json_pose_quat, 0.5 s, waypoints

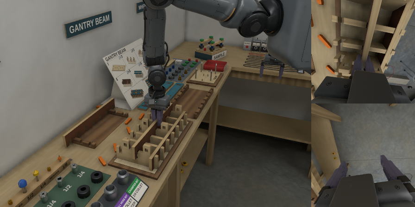R 533 -196 930, 0 0 -100, -43 -90 0, 94. L 133 548 937, -1 0 -100, -56 -83 0, 11. Base. Camera -872 726 1551, 88 -15 -46, -17 -98 -1
{"right": {"position": [0.533, -0.196, 0.930], "rotation": [0.000, -0.975, 0.223, 0.000], "gripper": 0.094}, "left": {"position": [0.133, 0.548, 0.937], "rotation": [0.001, 0.957, -0.291, -0.005], "gripper": 0.011}, "base": [0.000, 0.000, 0.000]}

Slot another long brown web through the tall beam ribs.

{"right": {"position": [0.534, -0.196, 0.930]}, "left": {"position": [0.134, 0.547, 0.929], "rotation": [0.001, 0.952, -0.306, -0.004], "gripper": 0.000}}
